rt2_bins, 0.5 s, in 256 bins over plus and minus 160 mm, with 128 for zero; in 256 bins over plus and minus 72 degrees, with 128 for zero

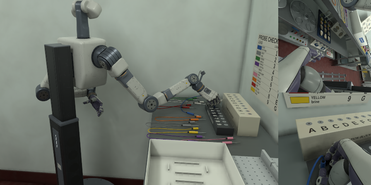R 670 -510 52, 53 -1 -85, 3 -100 4, 11, tips 18 28 107, 18 66 108, 7 43 74, -10 40 64, -22 39 58. L 98 27 15, -83 -56 -3, -51 73 46, 96, tips 15 12 123, 21 -106 124, 4 -106 125, -13 -107 122, -28 -104 102. Base. Camera -656 -1246 591, 64 70 -31, 74 -67 1

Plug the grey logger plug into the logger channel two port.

0 98 127 153 125 141 154 225 128 128 128 128 128 128 128 128 128 128 128 130 129 128 129 128 128 128 128 128 128 0 128 128 128 128 128 128 128 128 128 128 128 128 128 128 128 128 128 128
